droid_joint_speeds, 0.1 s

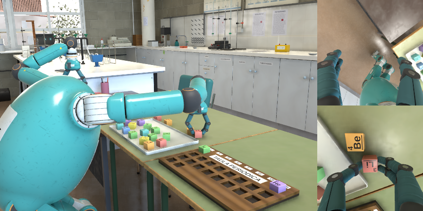R joints 116 52 -70 76 91 -93 78, 622 -137 792, 1 0 -100, 88 -47 0, 31, tips 0 -24 145, 12 23 146, -12 23 146. L joints 128 146 -61 127 -56 116 -28, 221 462 979, -1 1 -100, 69 -72 -1, 126, tips 0 75 145, 12 -74 147, -12 -74 147. Torso joints 297. Base. Camera -267 -1229 1251, 51 83 -23, 85 -53 -2

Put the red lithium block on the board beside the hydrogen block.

[0.10, 0.01, 0.05, -0.02, 0.05, -0.12, -0.01, 0.87, 0.000, 0.000, 0.000, 0.000, 0.000, 0.000, 0.000, 0.000, 0.000, 0.00, 0.00, 0.00, 0.00, 0.00, 0.00, 0.00, 0.00, 0.000, 0.000, 0.000, 0.000, 0.000, 0.000, 0.000, 0.000, 0.000, 0.000, 0.000, 0.000, 0.00]
